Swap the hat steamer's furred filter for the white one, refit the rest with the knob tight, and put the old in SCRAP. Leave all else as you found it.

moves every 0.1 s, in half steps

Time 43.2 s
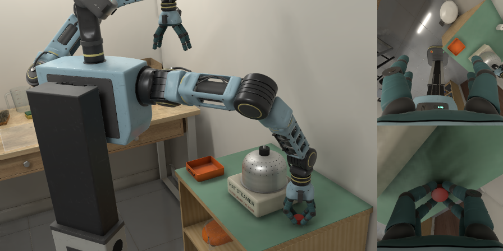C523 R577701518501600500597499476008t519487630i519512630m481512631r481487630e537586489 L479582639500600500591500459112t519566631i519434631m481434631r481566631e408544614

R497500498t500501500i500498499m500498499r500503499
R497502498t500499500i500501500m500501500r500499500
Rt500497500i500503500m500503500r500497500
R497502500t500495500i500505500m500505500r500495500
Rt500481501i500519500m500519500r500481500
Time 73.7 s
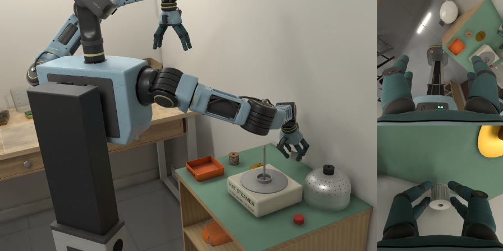C523 R593688605523594527423501563028t519478631i519522631m481527632r481473632e544615526 L479582639500600500591500459112t519566631i519434631m481434631r481566631e408543614

R478394469499450502500m500488497r500513497
R474396461499448502500m500487497r500513497
R470400453499448502500m500486497r500514497
R463406446500448500500m500485496r500515496
R458410439500448500500m500484496r500516496
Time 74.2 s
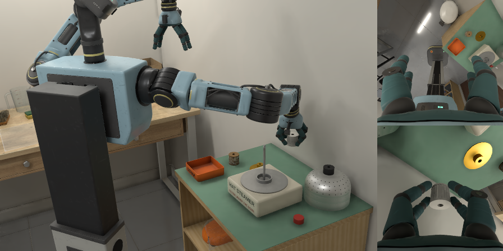C523 R587668596512594532405501533028t519478631i519522631m481527632r481473632e547601513 L479582639500600500591500459112t519566631i519434631m481434631r481566631e408543614

R454416434499448502500m500483495r500517495
R452422430499448502500m500482495
R450428426499450502500r500518494e472404440
R449434421499450502500m500481494r500519494e465412442
R446438418500450503500m500480494r500520494
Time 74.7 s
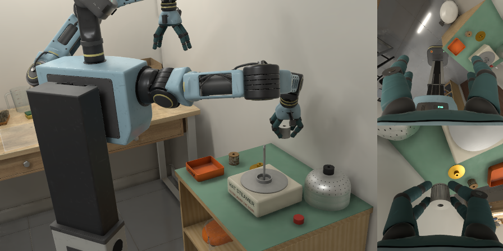C523 R578653582501594534400502498028t519478631i519522631m481527632r481474632e543581500 L479582639500600500591500459112t519566631i519434631m481434631r481566631e408544614

R444444414500448503500m500479493r500520494
R442450413499448502500m500478493r500521493
R442456410499448502500r500522493
R440462409499448502500m500477492r500523492
R440470409499450502500m500476492
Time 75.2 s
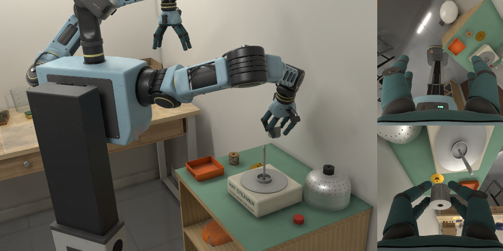C523 R566644564489594532407501463028t519478631i519522631m481527632r481474632e532567489 L479582639500600500591500459112t519566631i519434631m481434631r481566631e408544614

R441478412499450502500m500475491r500524492
R447490424499456502500r500525491
R459502440499466502500m500474490
R474508461499476502500m500473490r500526490
R485508479r500527490
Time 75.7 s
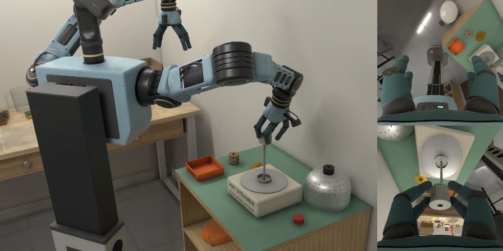C523 R558644552481594528419501441028t519478631i519522631m481526632r481474632e523563481 L479582639500600500591500459112t519566631i519434631m481434631r481566631e408544614

Rm500472489r500528489
hold
Rm500471488r500529488
Rm500470488r500530488
hold
R497498500m500469487r500531487
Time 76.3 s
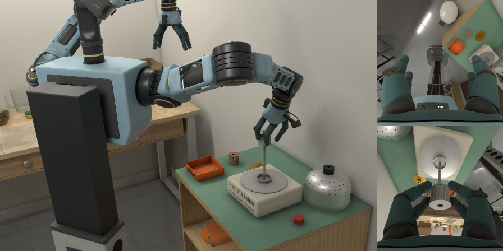C523 R558644551480594527420500440028t519478631i519522631m481526632r481474632e523563481 L479582639500600500591500459112t519566631i519434631m481434631r481566631e408544614

R496502502502500501500m500468487r500532487
R496510502m500468486r500532486
R496518499m500467486r500533486
R496528499m500466485r500534485
R497536498
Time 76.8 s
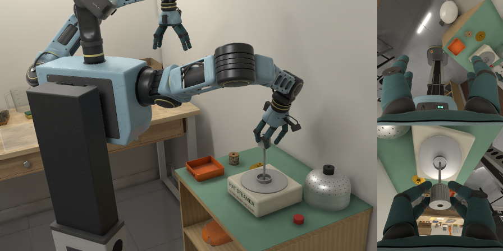C523 R557648552479594528420500439028t519478631i519522631m481526632r481474632e524564482 L479582639500600500591500459112t519566631i519434631m481434631r481566631e408544614

R497556498m500465484r500535484
R497576498r500536484e529528514
R496592499m500464483e536536519
R496600499r500537483
R496604499m500463483
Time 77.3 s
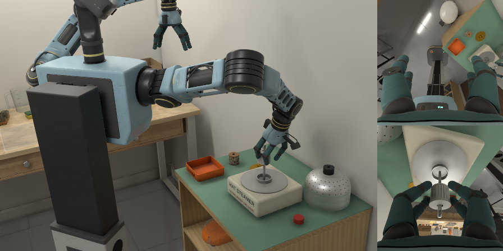C523 R558664552479594528420500440028t519478631i519522631m481526632r481474632e530569485 L479582639500600500591500459112t519566631i519434631m481434631r481566631e408544614

R496600499m500463482r500538482
R496586499m500462482r500539481
R494568498
R495552496m500461481
R494538498r500540481
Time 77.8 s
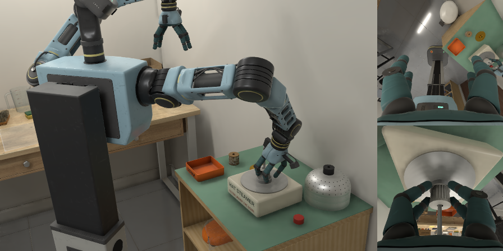C523 R557680551479594528420500440028t519478631i519522631m481526632r481474632e536575490 L479582639500600500591500459112t519566631i519434631m481434631r481566631e408544614

R496524499r500541480
R496514499m500460480
R496512499
hold
hold
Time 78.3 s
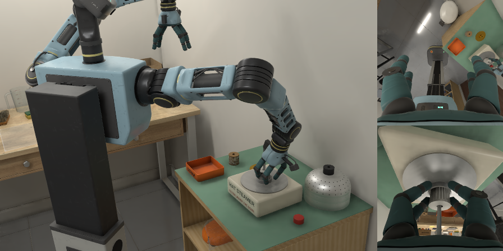C523 R557681551479593529420501440028t519478631i519522631m481525631r481473632e537577490 L478582639500600500591500459112t519566631i519434631m481434631r481566631e408544614

R496506499t500487500i500513500m500472487r500530486
R496504499t500475500i500525500m500484494r500518493
Rt500467500i500534500m500498501r500504500
R497502500m500504503r500499503
Rm500510504r500493504
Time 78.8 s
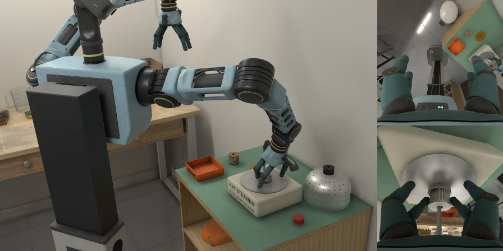C523 R557681551479594528420500440094t519444631i519554632m481528633r481471633e537577490 L479583639500600500591500459112t519566631i519434631m481434631r481566631e408544614

Rm500515502r500488502
R497496498m500522500r500480500
R497496498m500522498r500478498
Rm500517497r500482497
R498486499t500512500i500489500m500497497r500503497
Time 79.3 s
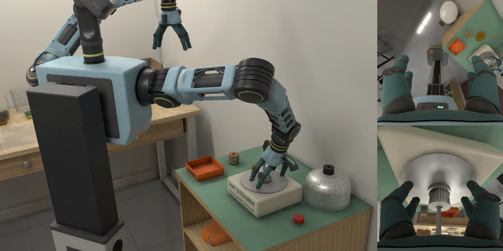C523 R557681551479594528420500440098t519443631i519557631m481554632r481447632e537576490 L479582639500600500591500459112t519566631i519434631m481434631r481566631e408544614

R498466499m500493498r500507498
R498438499t500512500i500489500m500491499r500509499
R496412499t500511500i500490500m500489500r500510500
R496394499t500505500i500490500m500495500r500505500e464464468
R496386499t500505500i500496500m500495500r500505500
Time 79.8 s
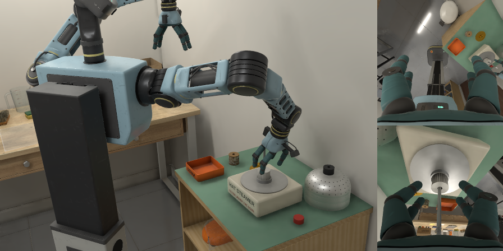C523 R557666551480594528420501440065t519460631i519541632m481541631r481460631e532571487 L479582639500600500591500459112t519566631i519434631m481434631r481566631e408544614

R498384499t500503500i500496500m500496500r500503500
R498382499i500497500m500495500r500504500
R497386508498496499500t500510499i500484498m500484498r500516498
R496394522497492498500t500504499i500495499m500495499r500506499
R495416548494488495500t500498500i500501500m500503500r500497500
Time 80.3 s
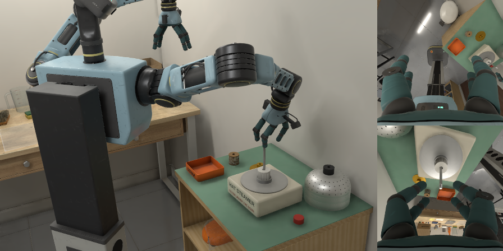C523 R557644553481595526422501438048t519467630i519532631m481531630r481470630e525564482 L479582639500600500591500459112t519566631i519434631m481434631r481566631e408544614

R493442581492486494500
R492476608490486493500
R492508626489484492500t500499500e587570578
R492538630490484490500m500501500r500499500e589600588
R491558627491484489500
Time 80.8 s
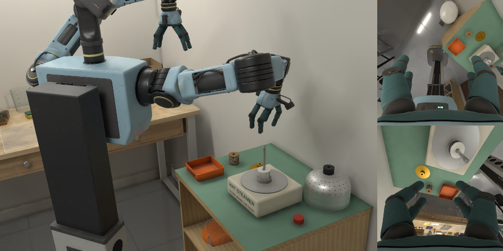C523 R557643575483597516429499429058t519463631i519537631m481537631r481463631e538572494 L479583640500600500591500459112t519566631i519434631m481434631r481566631e408544614

R490574619493484490500
R490586612491484489500
R489598603492484487500
R489608596492484487500
R490616585491484486500
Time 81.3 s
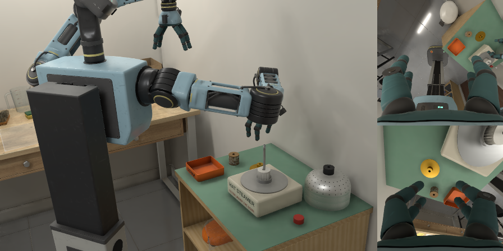C523 R556661597488599508438499422058t519463631i519537631m481537631r481463631e547602515 L479582639500600500591500459112t519566631i519434631m481434631r481566631e408544614

R490624575492482484500
R491628560492482484500
R491632546493482485500
R493620530493484485500
R495600516495486486500
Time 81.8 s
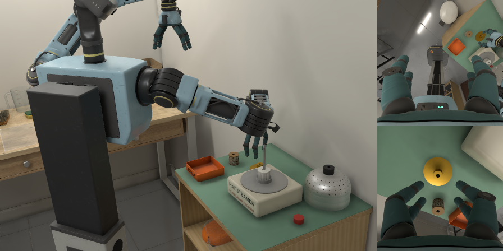C523 R555687608496600501447499415058t519463631i519537631m481537631r481463631e543619531 L479582639500600500591500459112t519566631i519434631m481434631r481566631e408544614

R495570506497490490500
hold
R496516499
hold
hold
hold
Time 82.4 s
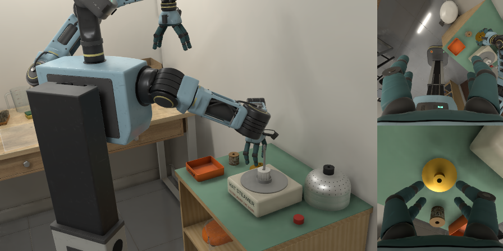C523 R555694608500600500450500413058t519463631i519537631m481537631r481463631e541622534 L479582639500600500591500459112t519566631i519434631m481434631r481566631e408544614

R500512500t500506500i500494500m500494500r500506500
R500524500t500512500i500488500m500488500r500512500
R500532500t500512500i500488500m500488500r500512500
R500532500t500512500i500487500m500488500r500512500
R498524499t500512500i500487500m500488500r500512500
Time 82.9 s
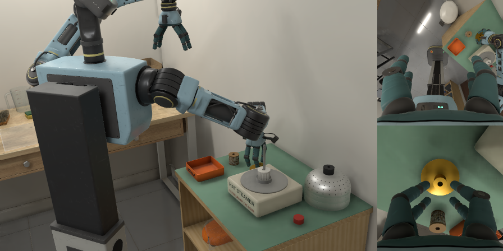C523 R556698608499600500450500413033t519476631i519525632m481526631r481474631e540624536 L479582639500600500591500459112t519566631i519434631m481434631r481566631e408544614

R498514499501500498500t500512500i500487500m500488500r500512500
Rt500510500i500494500m500488500r500512500
Rt500504498i500491497m500494498r500506498
Rt500508495i500482491m500489494r500511494
Rt500512493i500474487m500485491r500515491
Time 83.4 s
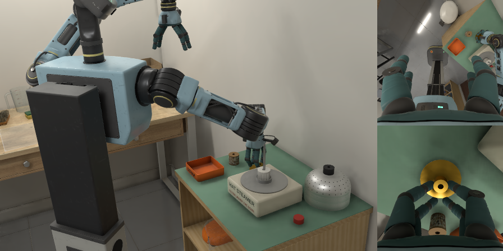C523 R556700608500600500450500413020t519482631i519519632m481511629r481489629e540624536 L479582639500600500591500459112t519566631i519434631m481434631r481566631e408544614

Ri500476489
Rt500516494i500476489m500490495r500510495
R497488498i500476490
R497470498m500491496
R498440496
